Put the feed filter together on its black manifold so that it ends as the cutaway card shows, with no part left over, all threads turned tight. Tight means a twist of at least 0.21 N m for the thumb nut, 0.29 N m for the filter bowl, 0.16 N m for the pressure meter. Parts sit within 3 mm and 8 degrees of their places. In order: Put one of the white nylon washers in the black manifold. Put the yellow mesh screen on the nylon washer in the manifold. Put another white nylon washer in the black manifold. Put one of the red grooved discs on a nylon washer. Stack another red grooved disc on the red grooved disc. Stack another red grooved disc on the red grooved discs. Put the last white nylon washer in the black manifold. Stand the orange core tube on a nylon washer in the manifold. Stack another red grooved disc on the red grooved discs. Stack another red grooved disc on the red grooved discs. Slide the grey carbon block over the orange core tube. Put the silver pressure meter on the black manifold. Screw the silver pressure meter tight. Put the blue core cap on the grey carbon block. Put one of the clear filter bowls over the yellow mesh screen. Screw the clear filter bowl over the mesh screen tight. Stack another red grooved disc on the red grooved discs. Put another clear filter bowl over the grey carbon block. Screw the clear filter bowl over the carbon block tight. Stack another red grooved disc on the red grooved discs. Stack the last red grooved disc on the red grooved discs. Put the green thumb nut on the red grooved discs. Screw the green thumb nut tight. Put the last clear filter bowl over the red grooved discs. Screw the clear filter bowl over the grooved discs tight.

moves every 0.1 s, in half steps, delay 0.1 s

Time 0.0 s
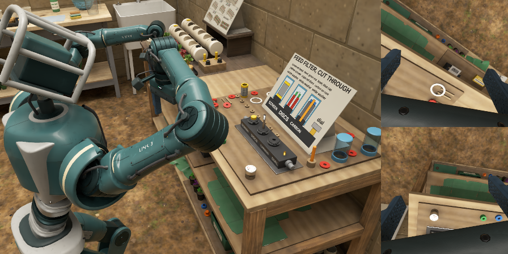C534 R477624449500600500435500576110e499585379 L462641546501600500435501576110e388598547

hold
R514502500505508503500
R538506503511522509500
R569512504520538517500
R594516506527550525500
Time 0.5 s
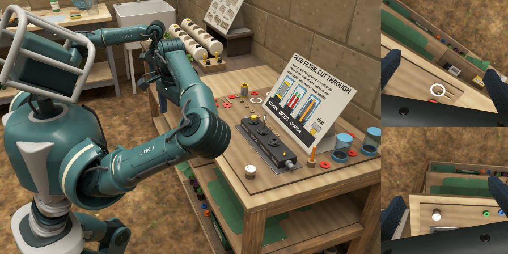C534 R487626449492599511451487586110e501590373 L462641546501600500435501576110e388598547

R612518508532560528500e512566437
R619518508532564528500e505560441
R623516508534566529500e502558449
R625516509535566527500e501554458
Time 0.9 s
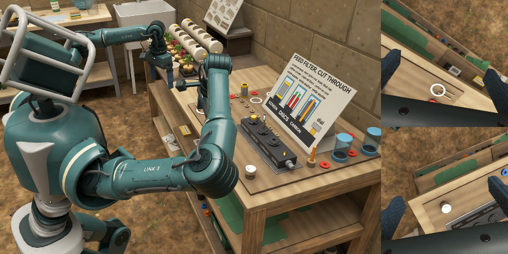C534 R509629451484592536493462592110e503604361 L462641546501600500435501576110e387598547

R629516510537566528500e498546466
R630514508535566530500e498542473
R629512507534566529500e499536480
R632514506534566529500e500528488
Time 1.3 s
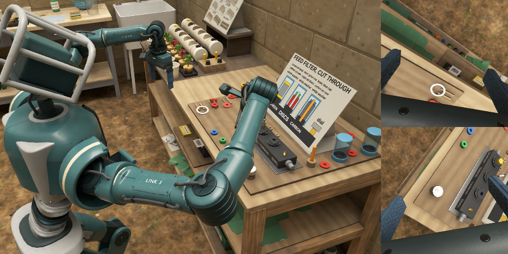C534 R536632452490576565544445571110e503613356 L462641546501600500435501576110e387598547

R632514506535566527500
R635512504537566528500
R637512502537568528500
R635512504534566529500
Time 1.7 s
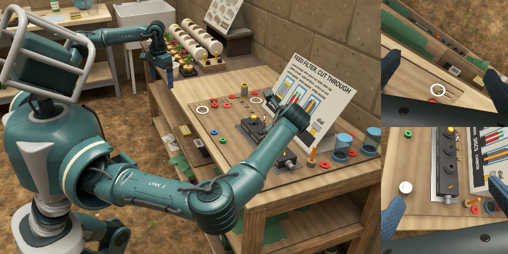C534 R565635453511557582580446526110e505617356 L462641546501600500435501576110e387598547

R635512504535566530500
R635514501537566528500
R637516498537568528500e524500551
R637514498535568527500
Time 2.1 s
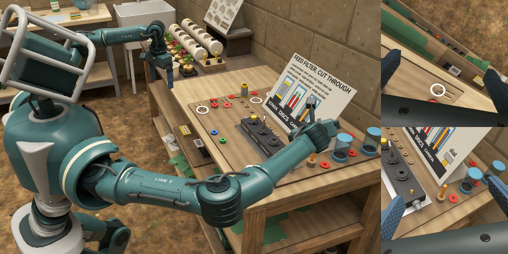C534 R593639452540541582590465473110e509619364 L462641546501600500435501576110e388598547

R635514497534566529500
R625516495532562528500
R605514496528552523500
R578510500521540516500
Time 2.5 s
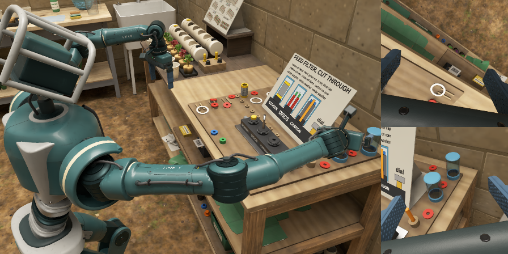C534 R619642450566535567573493432110e514621382 L462641546501600500435501576110e388598547

R547504504513524509500
R520500506
hold
hold
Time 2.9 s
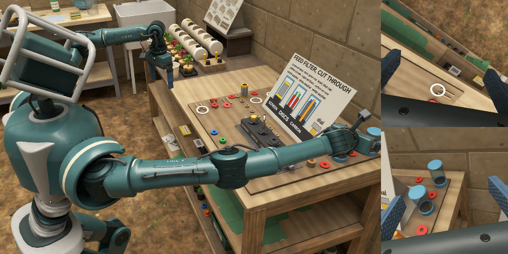C534 R625643450571534562566500425110e515623391 L462641546501600500435501576110e388598547

hold
R499498502500502500500
R493498503499502502500 L498500499500496500500
R470498502495500504500 L491502499497480498500
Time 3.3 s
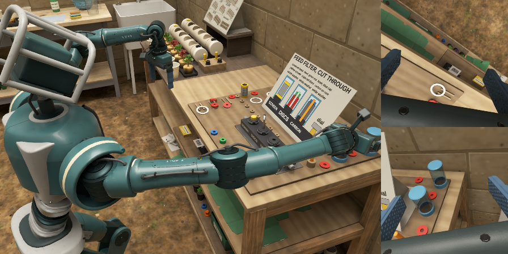C534 R624643450571535561565500424110e515622390 L462641546501600499433501574110e387598547

R441504500492498509500 L484504499496464495500
R414506497489498514500e474424429 L477506499493448493500
R400508497486498517500e468420439 L475506498493440493500
R397508501485498519500e469444442 L475506498491438492500
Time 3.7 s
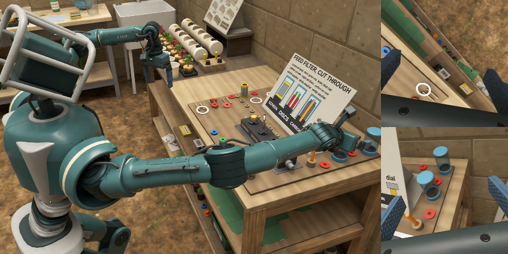C534 R606644450567547558566500424110e510607377 L457643546506600496410507543110e381598550

R401508498485500519500e472470444 L475506498491440492500
R407506497486500517500e477488447 L478504498493442493500
R397506498484500518500e478500445 L475506498492434495500
R380506499481500521500e482518443 L471506500489424491500
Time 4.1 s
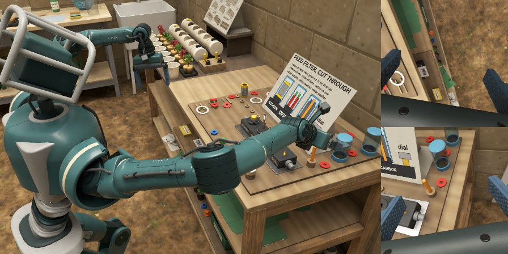C534 R589646449561559553565500424110e505603365 L453644546513599494401513505110e371599551

R367506495479500522500e485534445 L466508502488416490500
R364504493479500522500e490540456 L464508501488414490500
R362506492478500524500e495534471 L464508501488412490500
R363506491479500525500e496518483 L466508502488412490500
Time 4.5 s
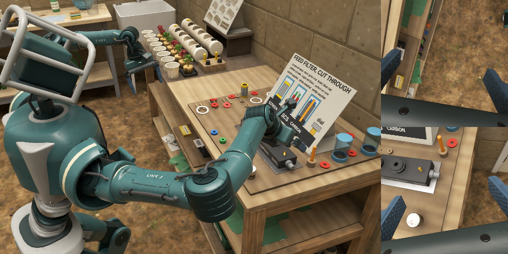C534 R557648448549577541565500424110e502610356 L445645546525597498423518439110e358600552

R362508492479500525500 L465508503488412490500
R361506494478500526500 L463508502489412491500e448502493
R364506493477500525500 L463510502487412491500e453502491
R370506492478498524500 L463508502487414491500
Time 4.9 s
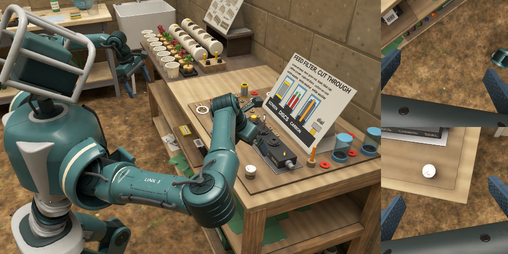C534 R531649447537588531565500424110e502608355 L438647546530595506469515406110e347601551

R390506493483498520500 L462508504488414490500
R418504495487500516500 L462508504489414491500
R450500496491500511500 L463508502489414491500e472504492
R479500499 L465508503489418491500e477502492
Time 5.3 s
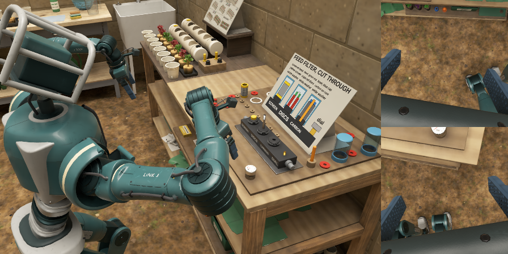C534 R513650446527594522565499424110e502605358 L429649547529594518537506407110e339603550

L470506502491432492500e480502494
L476506501492448495500
L486504500495470497500
L493502500498488499500
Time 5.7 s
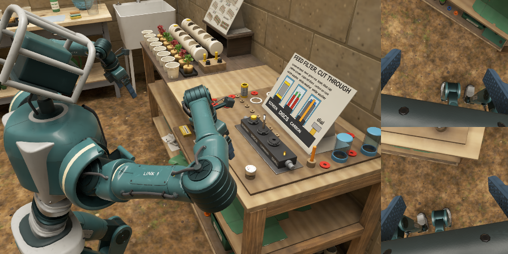C534 R513650446526594522565499424110e502604359 L425650548527594522565500424110e336603549

hold
hold
hold
B501501498
B504504494
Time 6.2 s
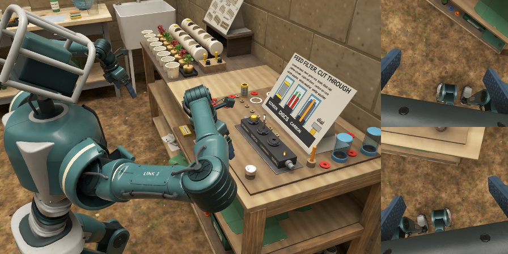C534 R513650446526594522565499424110e502604359 L425650548526594522565500424110e336603549

B508508488
B512513482
B516517476
B520521470
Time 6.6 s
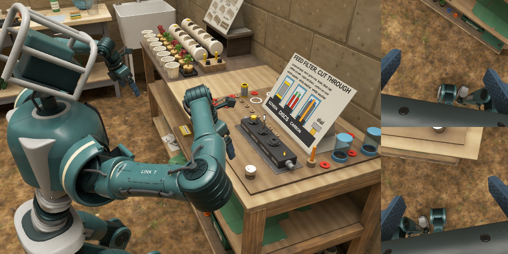C534 R514650446528594520560499420110e499604360 L432650553528594521560500420110e343603558

B523524465
B526527461
B529529456
B532532452
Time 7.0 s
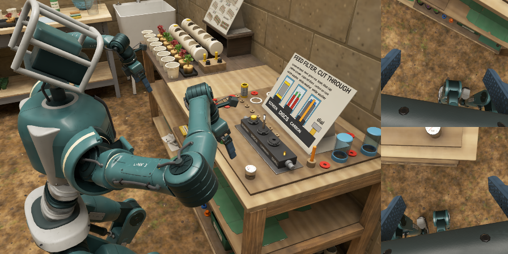C534 R517650448530594517550499414110e491604364 L448650564530594517550500414110e359603578

B534534450
B535536447
B537537445
R500500500 B537537444
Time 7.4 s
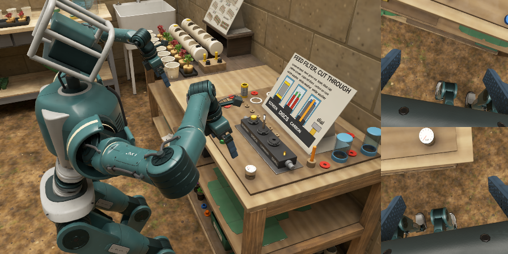C534 R520650449532594512536499407110e482604370 L470650575532594512536500407110e384603602

B538537444
B538537444
B538537445
B536536446
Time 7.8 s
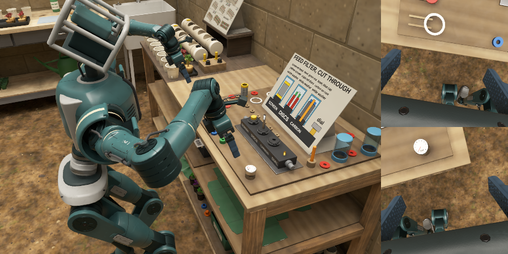C534 R524650450533594507523499403110e474604378 L493650581534594508522500403110e415603623

B534534449
B532532452
B529530456
B527528459
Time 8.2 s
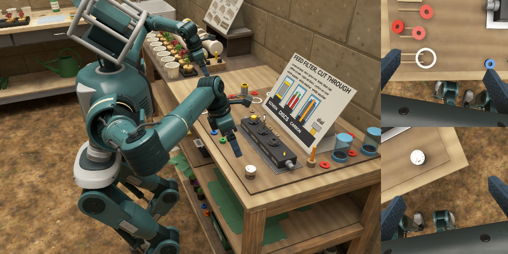C534 R527650450534594502507499400110e467604386 L517650585534594502507500400110e444603637

B523524464
B520521469
B516517475
B513513481
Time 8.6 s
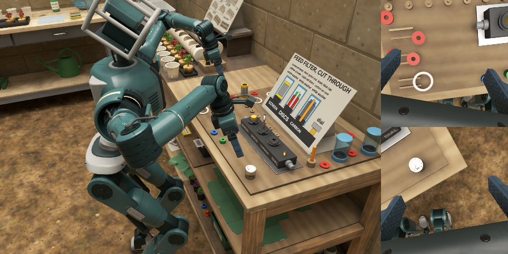C534 R529650450534594499498499400110e464604392 L531650585534594499498500400110e464603644

B509509487
B505505493
hold
hold
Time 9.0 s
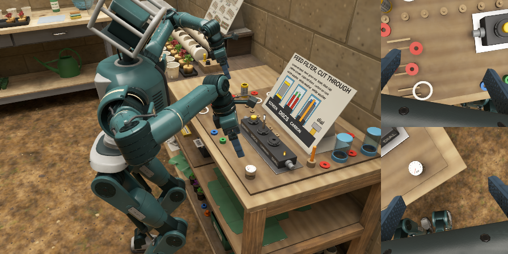C534 R530650450534594498497499400110e463604393 L534650585534594499496500400110e470603646

hold
hold
hold
L517514514501500503467
L537530528500500504500
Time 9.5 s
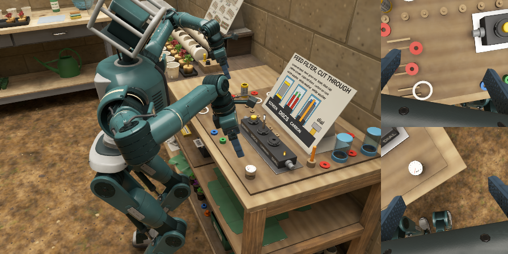C534 R530650450534594498497499400110e463604393 L534650585534594499496500400110e470604646

L558548542500502507500e523528501
L571560553501502510500
L581570562501502510500
L583570563501502510500
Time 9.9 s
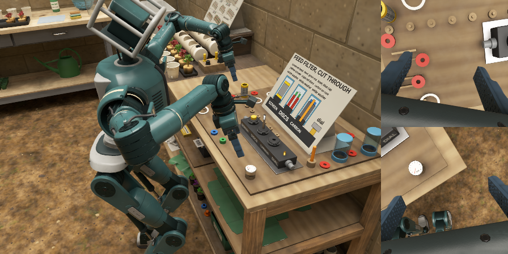C534 R530650450534594498497499400110e463604393 L547661594528596498495500400077e476609645

L585570564502502511500
L584570561502502511500
L579574558502502508500
L567574551500500507500
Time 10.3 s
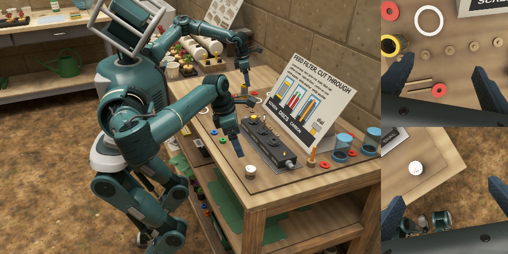C534 R530650450534594498497499400110e463604393 L565676608520598499494500400077e488612639

L547564535500500504500
L527550517
L512528508
L503510502501500498500
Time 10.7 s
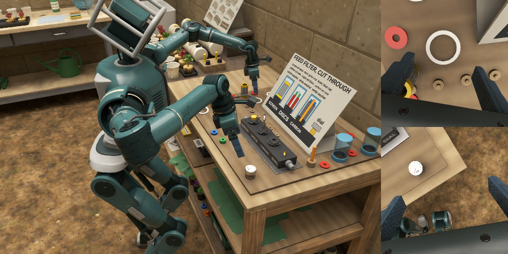C534 R530650450534594498497499400110e463604393 L574689614517599498494499400077e494617635

hold
hold
hold
hold
L504516500e506500494
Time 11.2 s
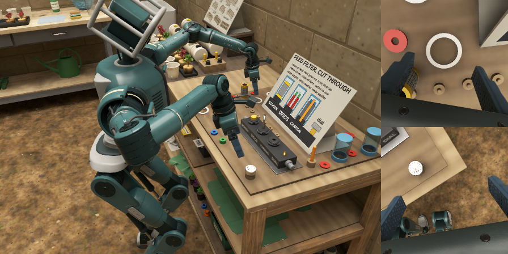C534 R530650450534594498497499400110e463604393 L574689614517598499494500400077e494617635

L507534500e514506490
L508546498
L508544498
L507536500
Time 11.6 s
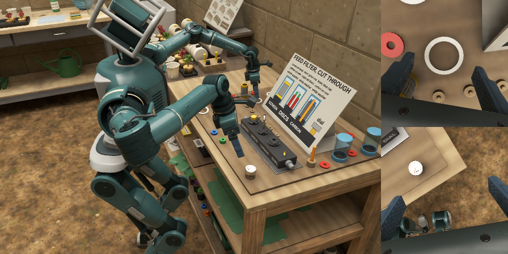C534 R530650450534594498497499400110e463604393 L575697614517598499494500400077e497620633

L506528499
L506524499
L503524499
L502514501
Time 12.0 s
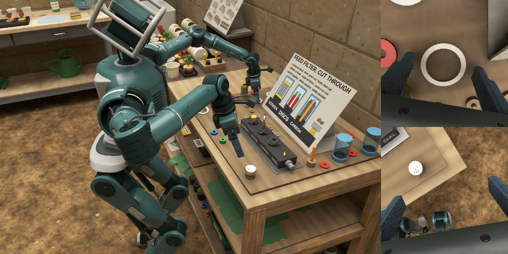C534 R530650450534594498497499400110e463604393 L576702614517598499494500400077e499622632

hold
L500500500
hold
L500500500500500500477
hold
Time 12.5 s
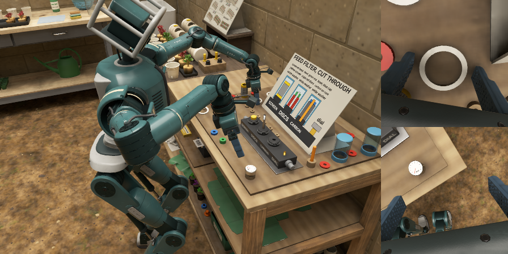C534 R530650450534594498497499400110e463604393 L576703614517598499494500400069e499623632

hold
hold
hold
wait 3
L498480489
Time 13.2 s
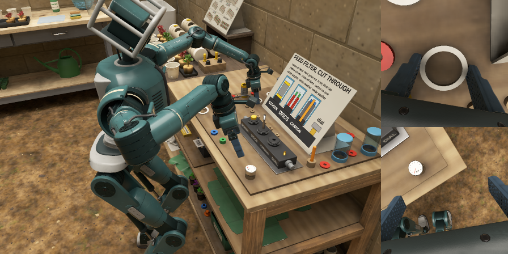C534 R530650450534594498497499400110e463604393 L576703614517598499494500400061e499623632

L496456473
L488438445500494500500e494476501
L482430417502488501500e499472494
L478428400502486501500e509464482
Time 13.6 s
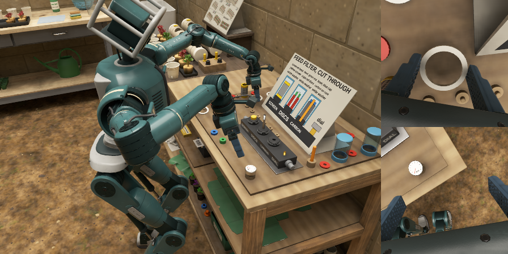C534 R530650450534594498497499400110e463604393 L575694606518598499497500400061e498618632

L478432393500488500500e515458474
L474444388500488500500e520462465
L474458381500488500500e526464455
L473474376499486502500e534470443
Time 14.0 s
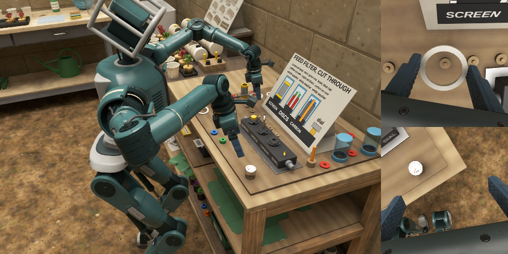C534 R530650450534594498497499400110e463604393 L569681583518598502506501400061e502610625

L473486376499486502500
L472498377500486500500
L475504387498488499500
L479510410498492499500
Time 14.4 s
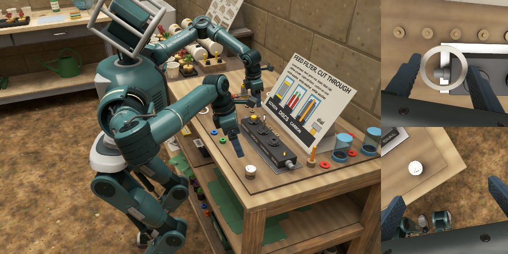C534 R530650450534594498497499400110e463604393 L564678557517598504516501401061e510606611

L486508436497494501500
L493504467499496502500
L498502489
hold
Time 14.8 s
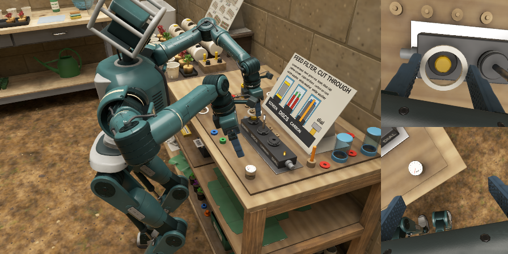C534 R530650450534594498497499400110e463604393 L561679546517599504520500402061e512606605

hold
L499506502
L498514503
L498520503
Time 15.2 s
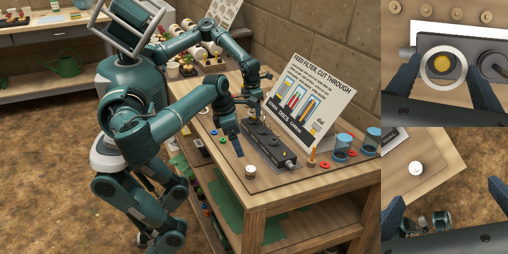C534 R530650450534594498497499400110e463604393 L561680546517599504520500402061e512606605

L499520502
L500520500
L500522500
L500522500e503502495
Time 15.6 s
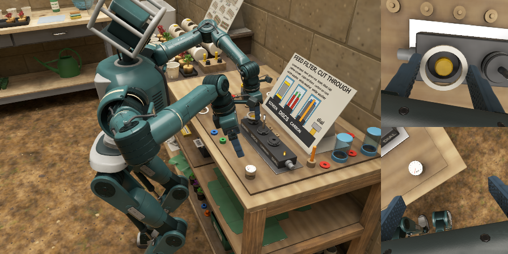C534 R530650450534594498497499400110e463604393 L561685546516599504520500402061e513609605

L500520500
L500518500
L500520500
L500520500
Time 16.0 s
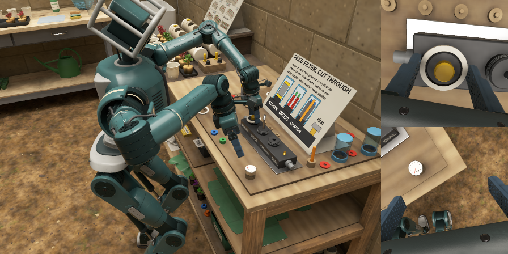C534 R530650450534594498497499400110e463604393 L561689546516599504520500402061e514609604

L500520500
L500512500
hold
hold
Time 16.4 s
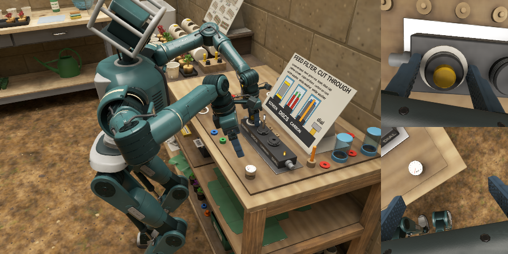C534 R530650450534594498497499400110e463604393 L561692546517599504520500402061e514611604

L500502500500500500512
hold
hold
hold
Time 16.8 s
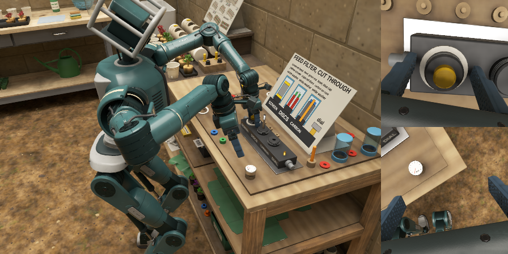C534 R530650450534594498497499400110e463604393 L561692546517599504520500402073e514611604

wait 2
L500476507
L500452519
L499432547500496496500
L496428576502492494500
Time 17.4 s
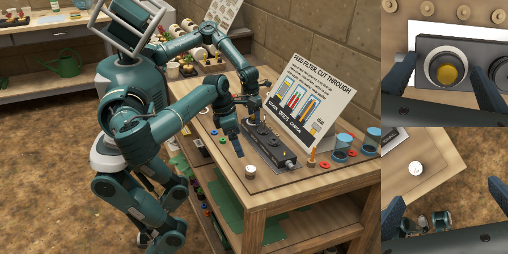C534 R530650450534594498497499400110e463604393 L561686549517598504520500402073e511607608

L495434599502490494500
L495446611503490495500
L493462622504488493500e436490578
L494474624504488493500e432500575
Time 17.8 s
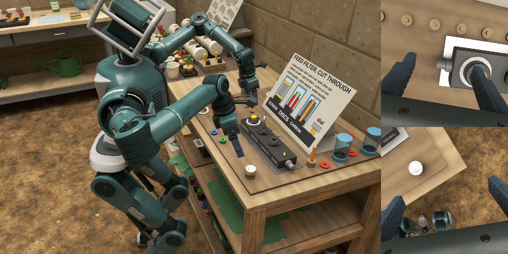C534 R530650450534594498497499400110e463604393 L559672573522597507528500404073e499603625

L494488627503488492500e432514573
L495502625503488492500e434534569
L493514626503488492500e433548567
L492524623504488493500
